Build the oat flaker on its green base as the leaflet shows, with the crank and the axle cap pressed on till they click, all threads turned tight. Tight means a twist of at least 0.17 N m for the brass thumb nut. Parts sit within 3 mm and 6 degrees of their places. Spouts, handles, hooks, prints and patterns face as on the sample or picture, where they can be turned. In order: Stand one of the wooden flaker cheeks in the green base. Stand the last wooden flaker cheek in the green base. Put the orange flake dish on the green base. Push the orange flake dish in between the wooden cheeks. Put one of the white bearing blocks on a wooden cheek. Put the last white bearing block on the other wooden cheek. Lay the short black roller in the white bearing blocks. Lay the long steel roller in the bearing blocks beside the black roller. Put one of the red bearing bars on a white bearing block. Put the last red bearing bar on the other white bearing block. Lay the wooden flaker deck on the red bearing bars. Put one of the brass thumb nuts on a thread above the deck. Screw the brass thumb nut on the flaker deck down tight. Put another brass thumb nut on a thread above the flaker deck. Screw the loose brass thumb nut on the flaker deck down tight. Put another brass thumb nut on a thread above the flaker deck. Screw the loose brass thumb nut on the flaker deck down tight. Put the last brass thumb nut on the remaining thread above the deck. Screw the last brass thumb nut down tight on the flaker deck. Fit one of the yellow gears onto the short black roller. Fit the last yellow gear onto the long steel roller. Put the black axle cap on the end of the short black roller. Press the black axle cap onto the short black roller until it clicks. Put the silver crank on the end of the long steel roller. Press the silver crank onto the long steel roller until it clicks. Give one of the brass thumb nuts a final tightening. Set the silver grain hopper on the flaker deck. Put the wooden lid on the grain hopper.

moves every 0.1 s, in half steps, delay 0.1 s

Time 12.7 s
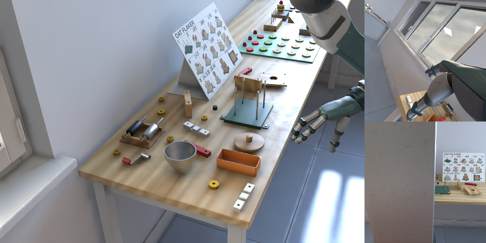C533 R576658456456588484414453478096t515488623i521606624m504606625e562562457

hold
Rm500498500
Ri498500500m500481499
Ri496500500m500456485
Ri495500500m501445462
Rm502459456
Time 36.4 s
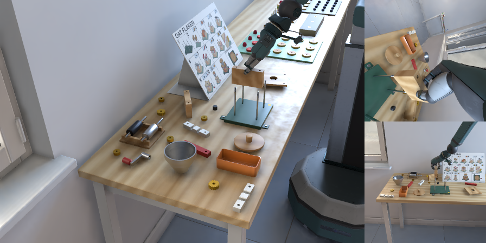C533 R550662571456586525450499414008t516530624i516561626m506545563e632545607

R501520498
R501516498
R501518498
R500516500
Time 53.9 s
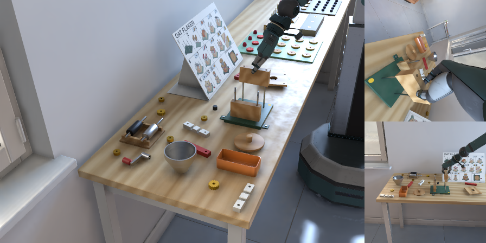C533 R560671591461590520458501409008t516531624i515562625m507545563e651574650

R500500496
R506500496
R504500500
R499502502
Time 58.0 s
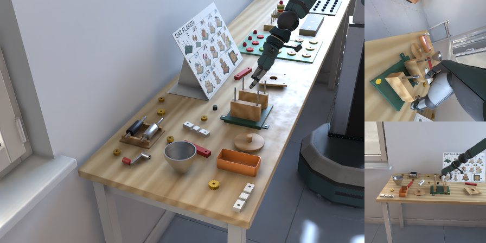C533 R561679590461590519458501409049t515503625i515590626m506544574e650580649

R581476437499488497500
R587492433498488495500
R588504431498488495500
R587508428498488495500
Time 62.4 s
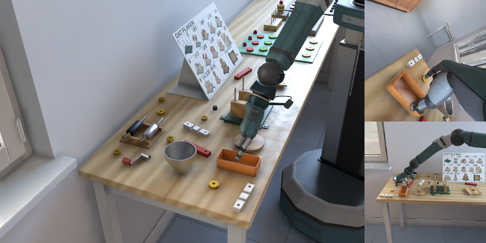C533 R537693500473596512460500408050t515502625i515591626m506544574e612593575

R499500502
hold
hold
hold
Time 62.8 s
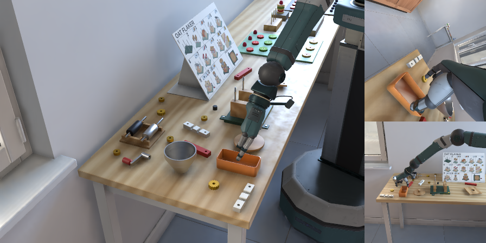C533 R538693501473596512460500408050t515502625i515591626m506544574e612593575

R498518504 B500500500
R499536508
R499546508500502500500
R498544504
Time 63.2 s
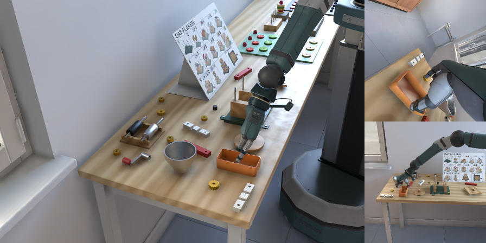C533 R538696502473596512460500408050t515502625i515591626m506544574e612595575

R499536502
R500526500
R500512500
hold
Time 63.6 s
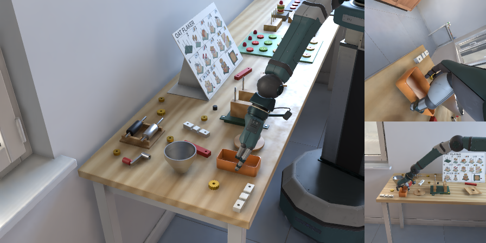C533 R537704502473596512460500409050t515502625i515591626m506544574e611602575

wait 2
Rt500504500i500496500
hold
Ri500496500
Rt500503500i500496500
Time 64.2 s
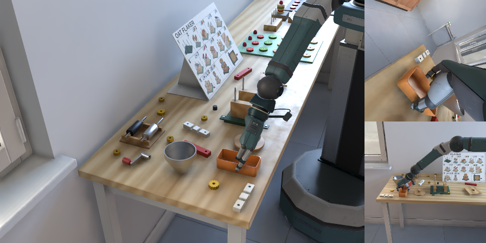C533 R538704502473596512460500409046t515505625i515588626m506544574e611602575

Rt500503500i500496500
Rt500503500i500496500
Rt500503500i500496500
Rt500503500i500495500
Rt500503500i500501500
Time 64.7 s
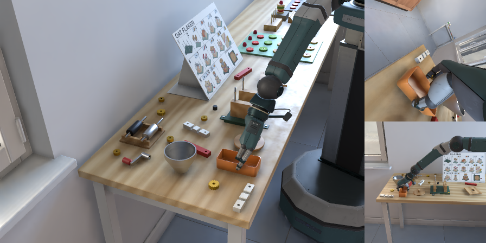C533 R538704502473596512460500409039t515510625i515583626m506544574e611602575

Rt500501500i500498500
Rt500507499i500492499m500500498
Rt501513499i501485498m500500497
Rt501515499i501484498m500500497
Rt501517498i502483498m500500497
Rm500500497
Rt501517498m500500497
Ri501483498m500500497
R500500500501498503500
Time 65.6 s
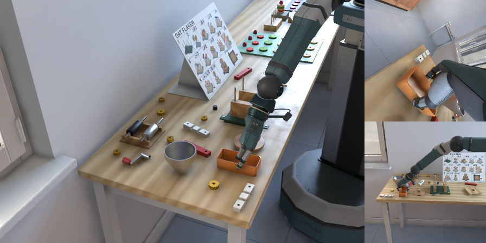C533 R538704502473596512460500409036t515511624i516580625m506544569e611602575

R503500499504486510500m500500497
R504500500509474521500
R506502500508470527500m500500497
R507502503506470531500
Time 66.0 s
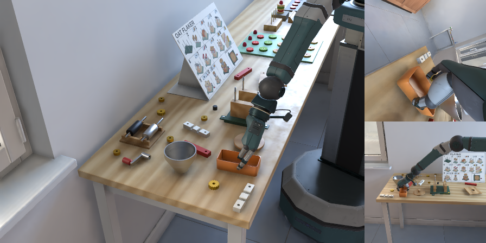C533 R538704502464593512469500405036t516511624i515580625m506544566e611601574

R506502502506472531500
R504502502505478528500m500501499
R504502502502486516500
hold
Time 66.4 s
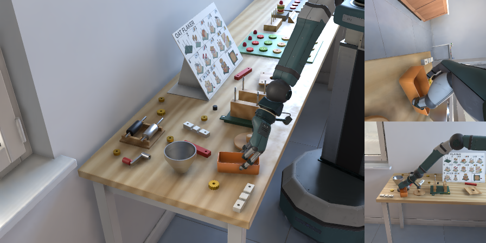C533 R538705502443582507488500401036t516511624i515581625m506544564e612599574

R499500502499500502500
R497500501500500500500
hold
hold
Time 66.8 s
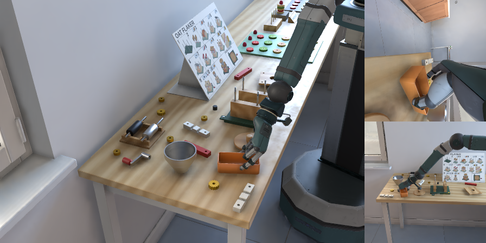C533 R538705502441580506490500400036t516511624i515581625m506545563e612598574

R502476505
R508450512
R521436537499504497500
R536438565498508495500
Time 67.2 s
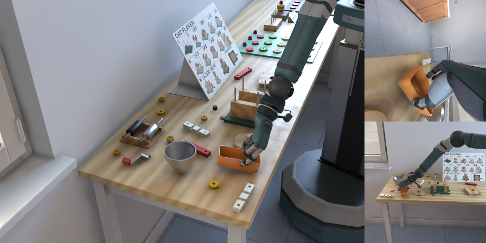C533 R539700503441580506490500400036t516511624i515580625m506545563e613593574

R542438581498508495500
R544440586499510493500
R544440586499510493500
R544442586500510494500
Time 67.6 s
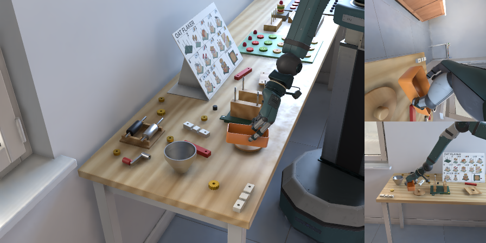C533 R548687518444583508484499401036t516511624i515580625m506545563e616570580

R544442586500510494500
R544442586499510493500
R544442586499512493500t499517498
R544442586499512493500
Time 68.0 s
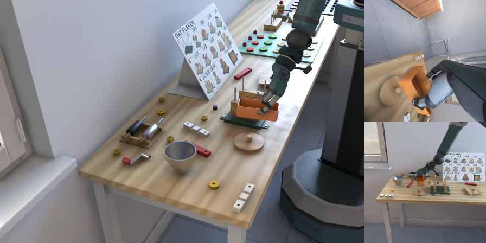C533 R558674536448585510477498403036t516511624i515580625m506545563e621552589

R544442586499512493500
R545446589499512493500
R546458591499514493500
R544476590499514493500
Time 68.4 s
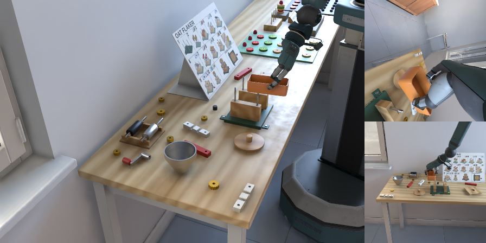C533 R569662554453587514469498405036t515511624i515581625m506545563e630537601

R534522573500512496500
R521570548500508496500
R507598525
R498598510501502498500
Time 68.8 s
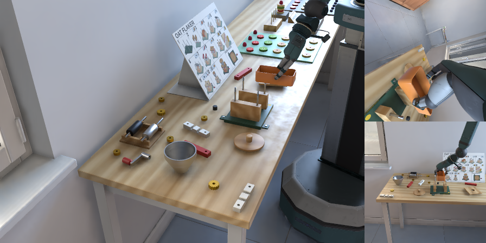C533 R577666569458589516460498408036t514511624i515581625m506545563e631535605

R491576507500502500500
R488548508500504500500
R491522507
hold
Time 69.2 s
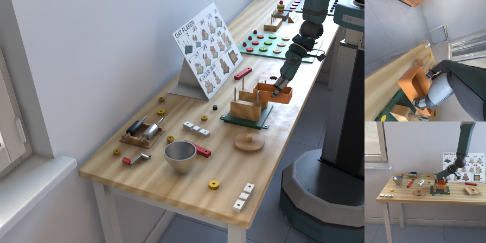C533 R575683571459589518458499409036t514511624i515581625m506545563e619548598

hold
hold
R494518500503500499500
R487538501503500497500
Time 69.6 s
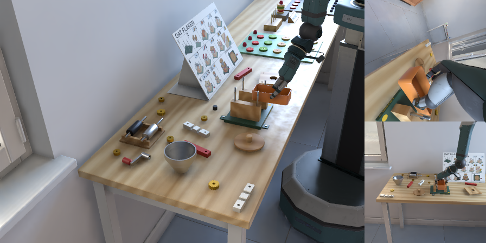C533 R575684571459589518458499409036t514511624i515581625m506545563e617550598

R485548505503502497500
R485548505502500501500
R487546505501500503500
R491542507501500503500
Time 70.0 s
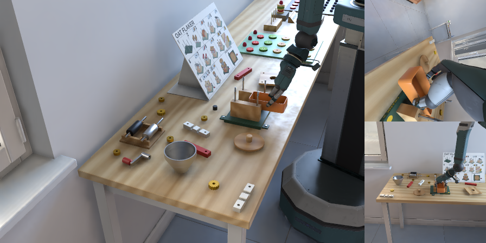C533 R572693572460589520458501409036t514511624i515581625m506545563e612557596

R494532504
R499522502t501516499
R500510500
R500502500
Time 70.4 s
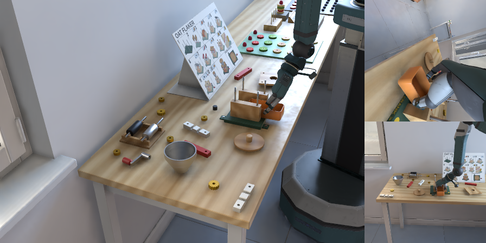C533 R570701573459589521457501409037t515511624i515580625m506545563e608564594

hold
Rt502518498
R499502502t501513499i501488499
Rt500505500i500496500
